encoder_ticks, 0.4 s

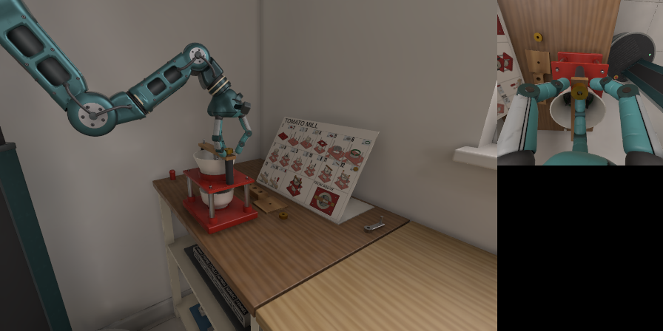R joints -41 22 101 -14 -85 -161, 447 288 235, 0 0 -100, -95 -33 0, 34, tips 0 -28 152, 23 13 152, -18 10 153. Torso joints 800. Base. Camera 662 -374 420, -22 92 -32, 97 23 -1
1578,2302,3194,1887,1076,213,34,0,-28,152,23,13,152,-18,10,153,800,0,0,2048

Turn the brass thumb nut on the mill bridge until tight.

1588,2296,3202,1924,1087,165,26,0,-25,152,19,11,152,-15,9,152,800,0,0,2048
